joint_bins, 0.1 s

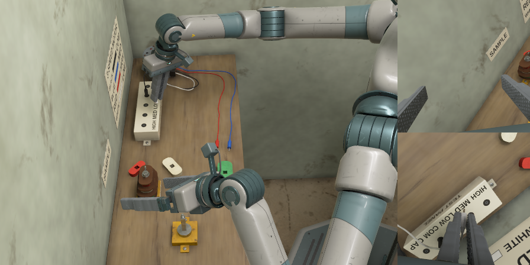R joints 72 5 -61 66 -123 92 -107, 763 33 124, 21 14 -97, 35 91 21, 11. L joints -12 59 45 142 -120 80 1, 496 498 315, 87 1 -49, -22 -89 -40, 128. Torso joints 681. Base. Camera 31 1073 1257, 34 -60 -72, -89 -45 -5

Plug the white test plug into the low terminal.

128 129 123 131 120 124 123 0 128 128 128 128 128 128 128 255 128 128 128 128
